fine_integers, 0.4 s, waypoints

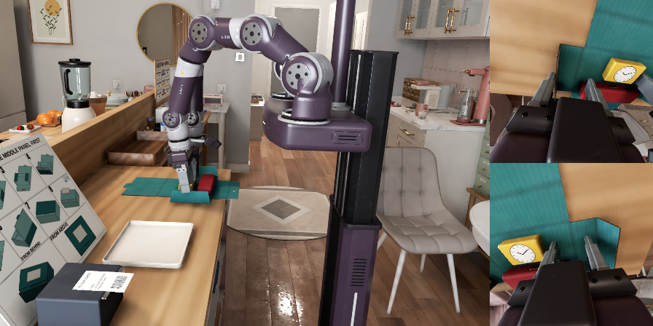R 382 -232 15, 0 0 -100, -3 -100 0, 50. L 379 -37 53, -16 -5 -99, -3 -100 5, 60. Base. Camera 216 1204 498, -1 -96 -28, -100 0 4
38237,-23193,1466,-31403,535,47,5031,37914,-3711,5321,30807,-602,-2492,6029,0,0,0

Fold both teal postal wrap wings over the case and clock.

38357,-23180,2287,-31401,536,153,5030,37369,212,5501,30783,-604,-2534,6018,39,-52,-1
